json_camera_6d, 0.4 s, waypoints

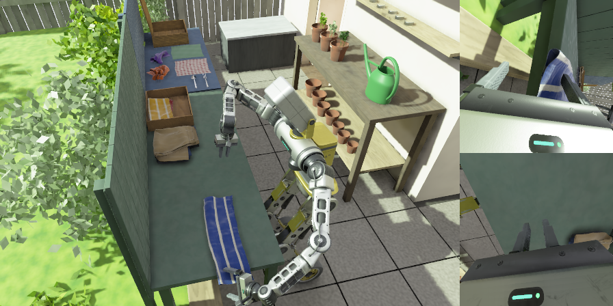R -32 9 1725, -14 77 62, -94 9 -32, 25. L -7 554 1400, -72 4 69, -14 -99 -8, 106. Base. Camera 2112, -3 -75 -66
{"right": {"position": [-0.032, 0.009, 1.725], "rotation": [0.306, 0.628, -0.716, -0.942, 0.091, -0.323], "gripper": 0.025}, "left": {"position": [-0.007, 0.554, 1.400], "rotation": [-0.680, 0.155, -0.717, -0.137, -0.987, -0.084], "gripper": 0.106}, "base": [0.000, 0.000, 0.000]}

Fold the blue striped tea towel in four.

{"right": {"position": [-0.032, 0.010, 1.725], "rotation": [0.306, 0.628, -0.716, -0.942, 0.092, -0.323], "gripper": 0.025}, "left": {"position": [-0.005, 0.553, 1.398], "rotation": [-0.683, 0.153, -0.714, -0.146, -0.987, -0.071], "gripper": 0.100}, "base": [0.000, 0.000, 0.000]}
